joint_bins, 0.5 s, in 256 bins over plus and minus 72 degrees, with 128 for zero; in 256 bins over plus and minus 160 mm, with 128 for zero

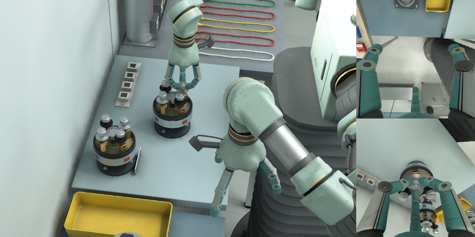R joints 94 30 -94 109 -121 105 132, 459 -103 156, 0 0 -100, -7 100 0, 18, tips 0 -16 146, 15 9 146, -15 8 146. L joints 125 78 -93 119 -129 149 -80, 329 412 329, 0 0 -100, 45 -89 0, 142, tips 0 82 147, 71 -41 147, -71 -41 147. Torso joints 385. Base. Camera 429 1178 1266, 2 -71 -70, -100 -5 2

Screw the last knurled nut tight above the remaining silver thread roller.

126 128 131 128 125 131 148 5 128 128 128 128 128 128 128 128 128 128 128 128 128 128 128 128 255 128 128 128 128 128 128 128 128 128 128 128 128 128
